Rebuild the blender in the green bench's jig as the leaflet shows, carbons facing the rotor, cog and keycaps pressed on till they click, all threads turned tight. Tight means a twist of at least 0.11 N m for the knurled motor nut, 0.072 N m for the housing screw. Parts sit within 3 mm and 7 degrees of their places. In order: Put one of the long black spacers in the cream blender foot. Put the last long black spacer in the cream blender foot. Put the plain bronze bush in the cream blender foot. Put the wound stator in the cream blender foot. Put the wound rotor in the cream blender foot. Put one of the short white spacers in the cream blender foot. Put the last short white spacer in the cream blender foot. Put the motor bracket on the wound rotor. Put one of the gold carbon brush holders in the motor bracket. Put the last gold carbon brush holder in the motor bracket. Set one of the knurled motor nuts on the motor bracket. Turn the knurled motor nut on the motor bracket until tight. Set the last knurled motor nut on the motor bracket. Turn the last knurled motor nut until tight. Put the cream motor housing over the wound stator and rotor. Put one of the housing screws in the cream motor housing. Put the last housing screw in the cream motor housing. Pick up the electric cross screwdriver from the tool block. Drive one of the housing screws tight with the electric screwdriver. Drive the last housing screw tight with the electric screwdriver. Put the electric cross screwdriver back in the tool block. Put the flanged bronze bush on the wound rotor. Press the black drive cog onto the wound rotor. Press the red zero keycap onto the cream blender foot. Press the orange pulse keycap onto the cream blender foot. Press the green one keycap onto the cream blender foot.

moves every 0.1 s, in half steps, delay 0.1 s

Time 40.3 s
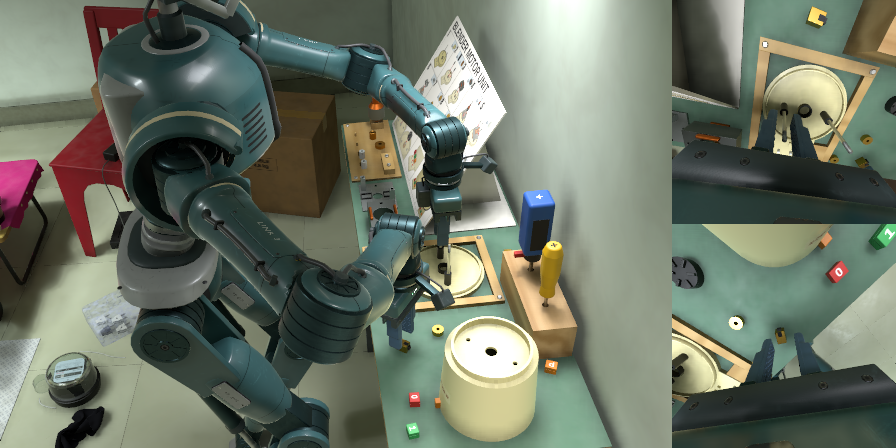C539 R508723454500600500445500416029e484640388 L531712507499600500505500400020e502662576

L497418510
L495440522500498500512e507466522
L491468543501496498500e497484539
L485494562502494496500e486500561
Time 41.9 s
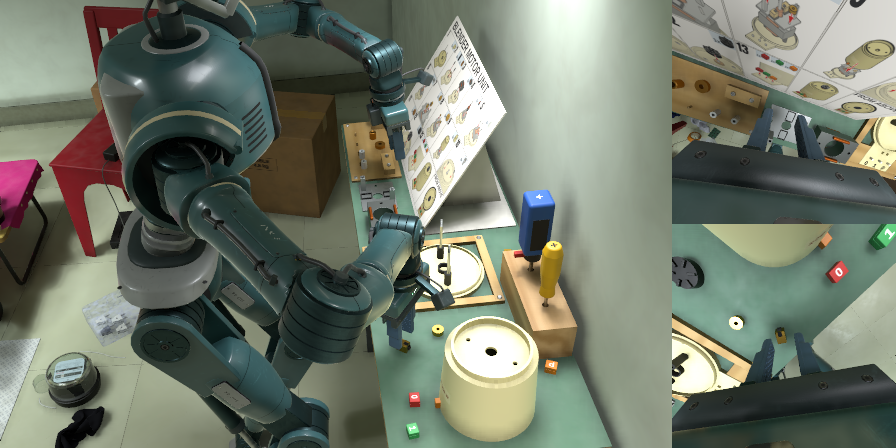C539 R508723454500600500445500416029e484640388 L514709570511599502521500402032e466656631

L472524608503492495500
L472524608501492494500
L472524603501494494500
L474522600503494495500
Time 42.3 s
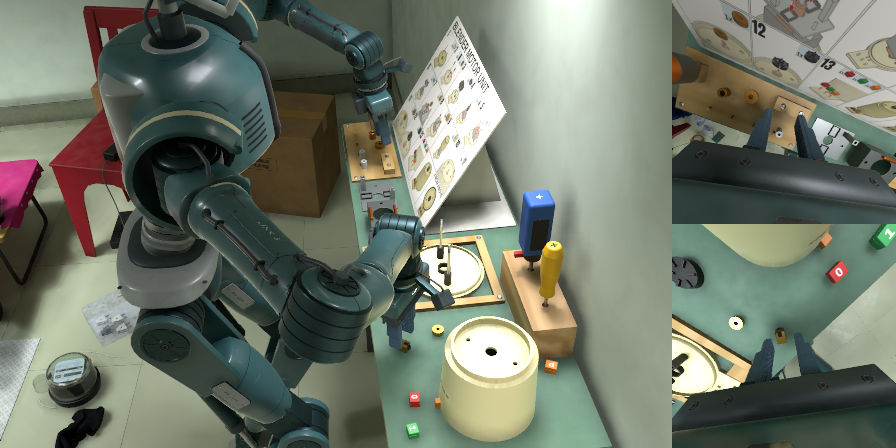C539 R508723454500600500445500416029e484640388 L508715595516599504527500404032e440646641

L478520584502494496500
L482518568502494496500
L487516545
L491512529
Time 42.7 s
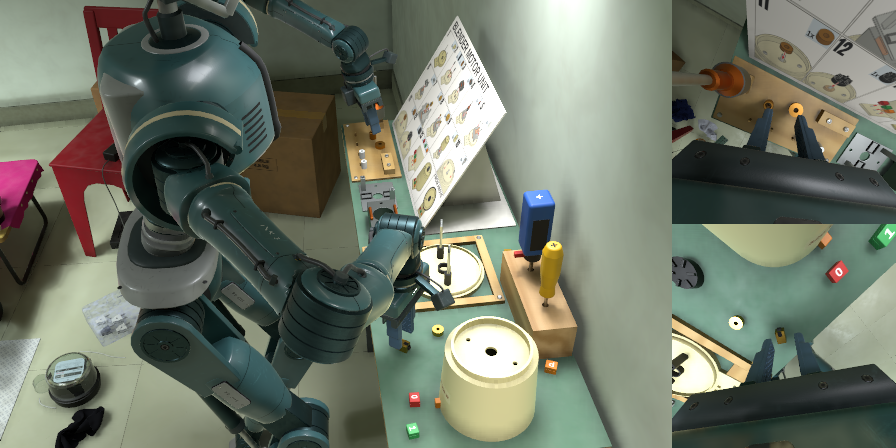C539 R508723454500600500445500416029e484640388 L504718610519598506531500405032e432641642

L496506516
L497504510
L497502505500498500500
hold
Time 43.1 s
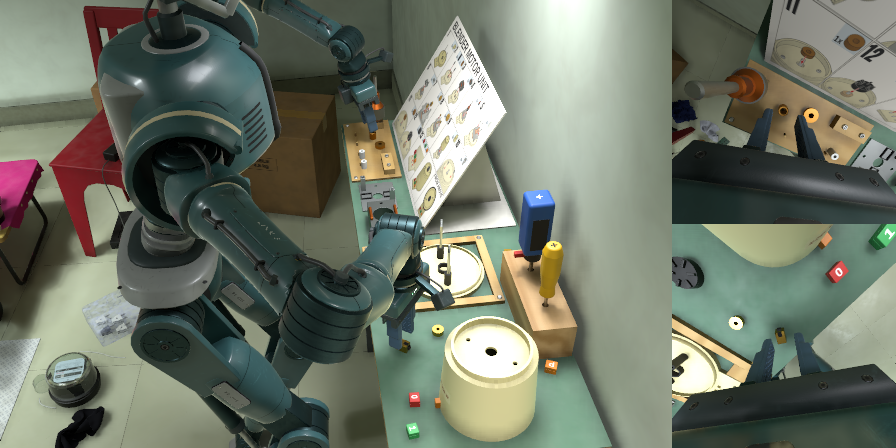C539 R508723454500600500445500416029e484640388 L503720615519598506531500405032e430639642

hold
L501500498
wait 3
L504510500
L507522499
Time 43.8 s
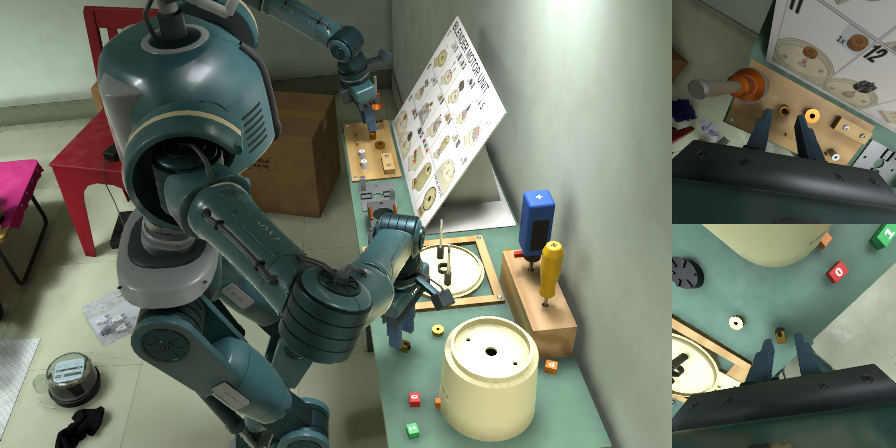C539 R508723454500600500445500416029e484640388 L502720615519598506532500405032e430639642

L506526501
L504522502
L502516501
L500510500
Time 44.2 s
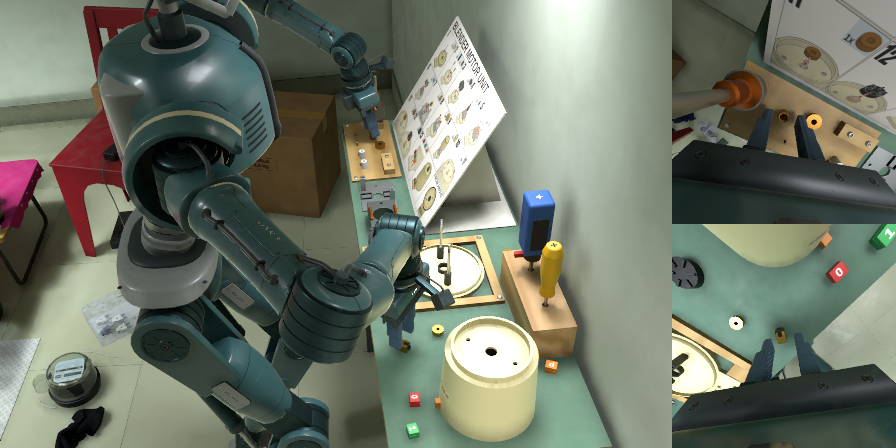C539 R508723454500600500445500416029e484640388 L504725615519598506532500405032e432642642

L500506500
L500502500
hold
L500498500501500498468
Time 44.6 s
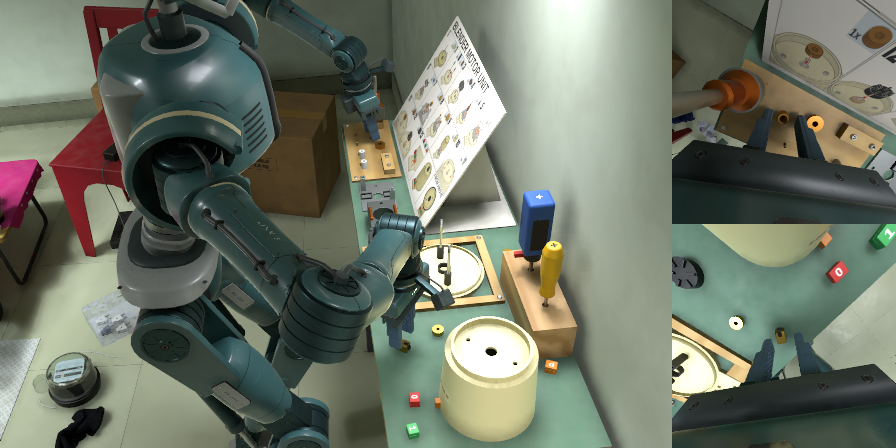C539 R508723454500600500445500416029e484640388 L504726615519598506532500405032e432642642

L500500500
hold
hold
hold
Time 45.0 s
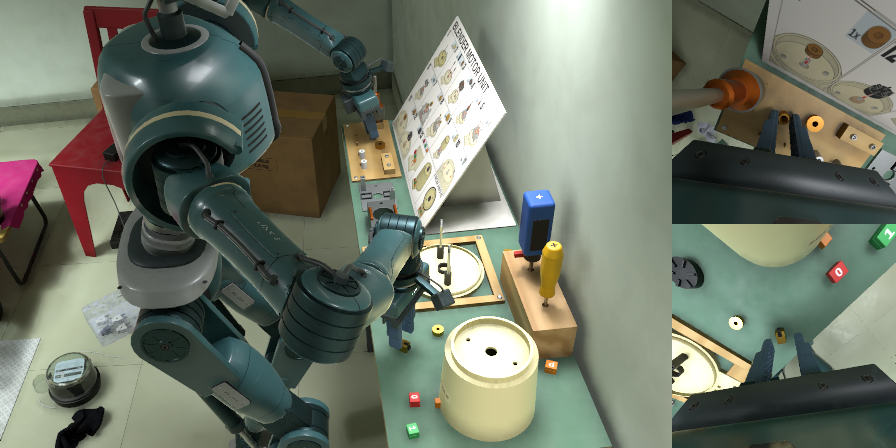C539 R508723454500600500445500416029e484640388 L504726615520598507532500405015e432642642

hold
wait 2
L501490498
L502478496
L504464488500502500500
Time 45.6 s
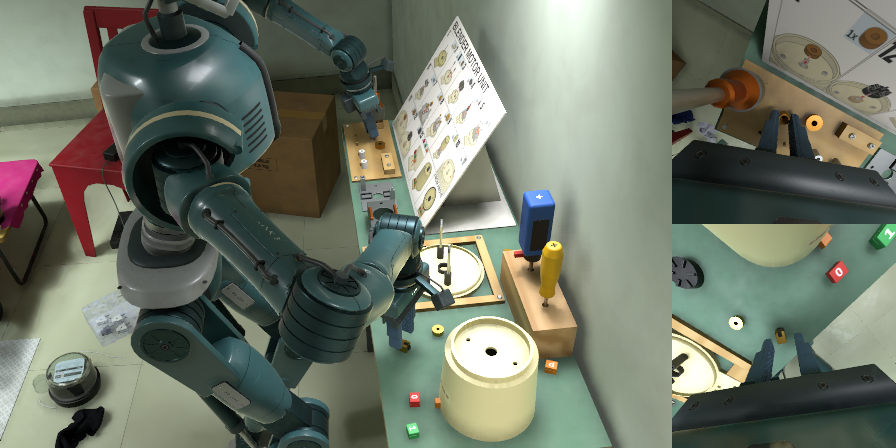C539 R508723454500600500445500416029e484640388 L504725615520598507532500405015e432642642

L507456474
L515458447500504500500
L520466420500506500500
L525474402500506500500
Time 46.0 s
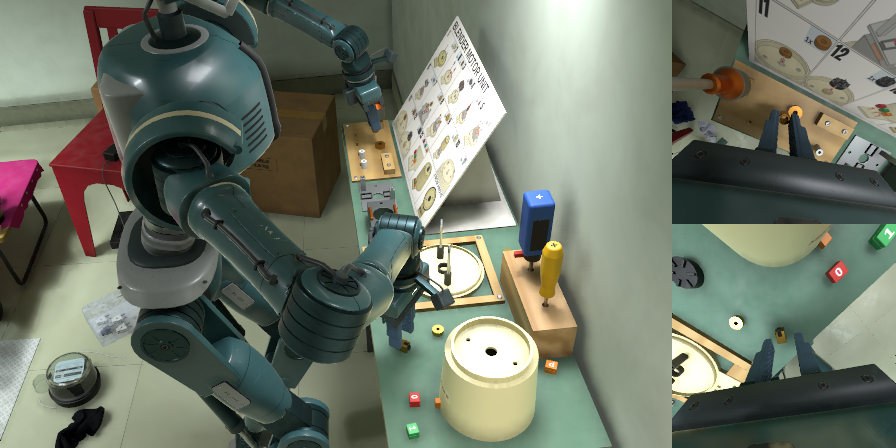C539 R508723454500600500445500416029e484640388 L506717607520598506530500405015e433641642

L528476392500506500500e582542482
L530478389500506500500
L529476386500508500500
L526478387497508501500
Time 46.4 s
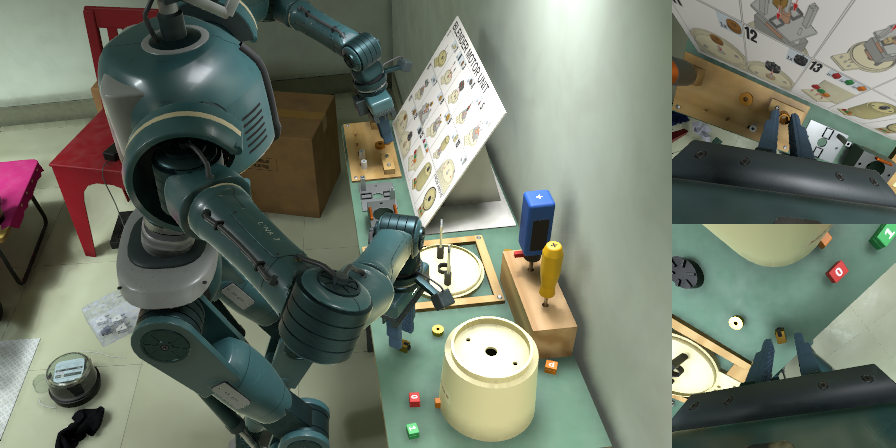C539 R508723454500600500445500416029e484640388 L511712585520598506525501403015e449650639

L528478388498508499500
L528478388498506499500e600528435
L529478386500506500500
L527478390500508500500
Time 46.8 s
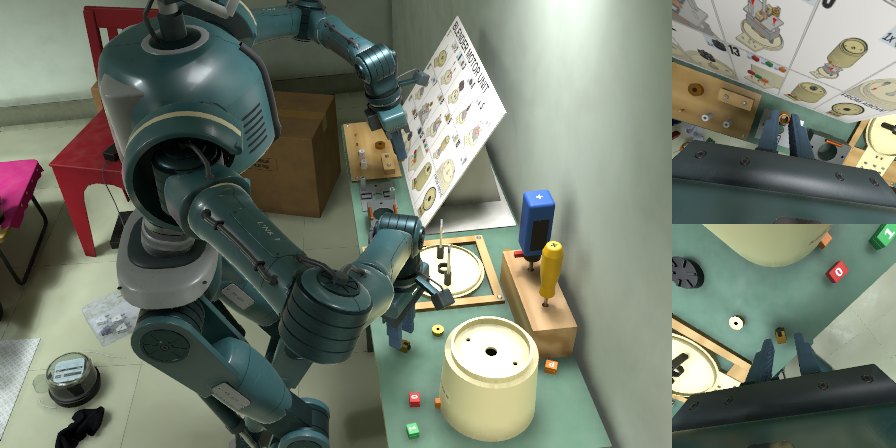C539 R508723454500600500445500416029e484640388 L517707561520598504520500402015e470658628

L526478387498508499500
L526478387498508499500
L525478389500508500500
L527476390500506500500e564490400
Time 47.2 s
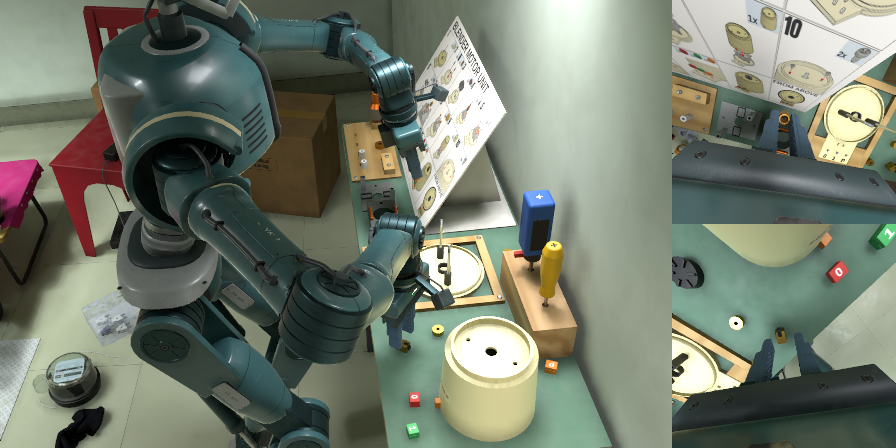C539 R508723454500600500445500416029e484640388 L524702535520598503514500401015e492662604

L527478390498506499500
L527480390498508499500
L526484391498508499500
L522498403500506500500
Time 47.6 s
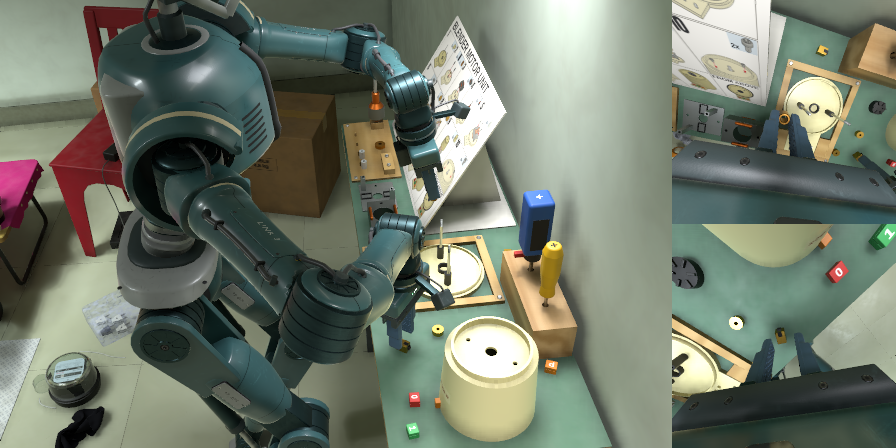C539 R508723454500600500445500416029e484640388 L529698515520598502509500400015e500660588

L518518419500506500500
L513548446
L509572466499504497500
L504580484
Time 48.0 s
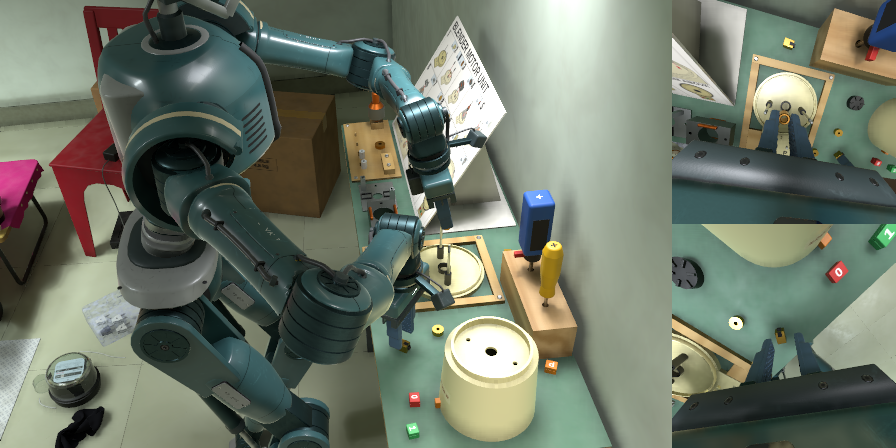C539 R508723454500600500445500416029e484640388 L532704500520598502506501400015e503660571

L502570492e489528494
L501554498e494516499
L500536500
L500522500
